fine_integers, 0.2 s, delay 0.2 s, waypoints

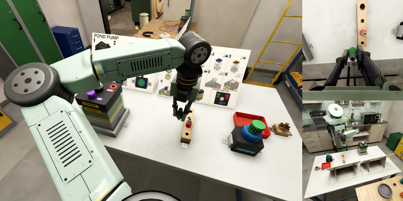R 595 -108 156, 0 -1 -100, -37 -93 1, 22. Base. Head 0 44. Camera 238 0 559, 73 0 -69, 0 -100 0
59509,-10826,15611,30803,-5884,35,2193,0,0,0,2,7594

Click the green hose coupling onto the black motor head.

63341,-1644,21777,30291,-8317,29,0,8,28,-1,0,7594
